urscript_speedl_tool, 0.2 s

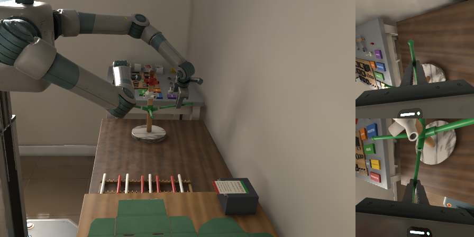R -250 620 1670, -5 87 49, 1 49 -87, 11. L 51 619 1707, -7 87 49, 20 49 -85, 11. Base. Camera 803, 3 38 93, 100 -8 0

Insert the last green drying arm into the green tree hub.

speedl(in_tool([0.027, 0.000, 0.003, 0.00, 0.00, 0.00]), a=5) # right
rq_move(255) # right
speedl(in_tool([-0.027, 0.002, 0.001, 0.00, 0.00, 0.00]), a=5) # left
rq_move(255) # left
set_base([0.000, 0.000, 0.00])
